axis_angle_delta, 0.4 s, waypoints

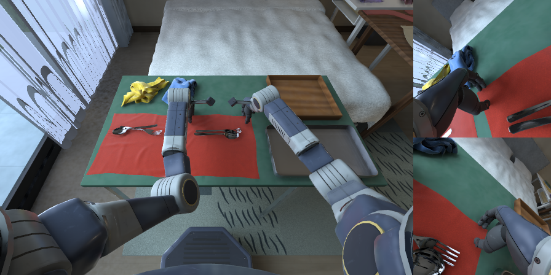R 606 -177 817, -6 0 -100, 100 0 -6, 30, tips 15 24 124, 23 70 125, 7 69 125, -10 40 66, -22 39 60. L 610 71 817, -5 0 -100, -100 0 5, 30, tips 15 -25 124, 24 -70 125, 6 -69 125, -10 -40 66, -22 -39 60. Base. Head 0 57. Camera 73 -1 1452, 56 0 -83, 0 -100 0

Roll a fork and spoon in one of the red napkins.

right position: -0.1 0.0 -0.5; rotation: -0.22 -0.91 0.34 0.3; thumb: 0.0 0.0 0.0; index: 0.0 0.0 0.0; middle: 0.0 0.0 0.0; ring: 0.0 0.0 0.0; little: 0.0 0.0 0.0
left position: 0.0 0.1 -0.3; gripper: 2.9; thumb: 0.0 -0.1 0.0; index: 0.0 0.1 0.0; middle: 0.0 0.1 0.0; ring: 0.0 0.0 -0.1; little: 0.0 0.0 0.1
base: 0.1 0.0 0.0
